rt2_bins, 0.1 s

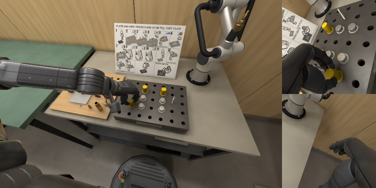R 347 -422 241, 0 0 -100, 99 -17 0, 96, tips 15 -12 123, 21 106 124, 4 106 125, -13 107 122, -28 104 102. L 398 130 87, 4 1 -100, -73 68 -2, 18, tips 15 -28 124, 23 -61 125, 5 -62 125, -10 -42 56, -22 -41 51. Base. Head 12 44. Camera 151 16 495, 58 15 -80, 20 -98 -3

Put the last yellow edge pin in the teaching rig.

0 128 128 128 128 128 128 0 128 128 128 128 128 128 128 128 128 128 128 128 128 128 128 128 128 129 128 128 128 201 128 129 128 128 127 128 128 127 128 128 128 128 128 128 128 128 128 128 128 128
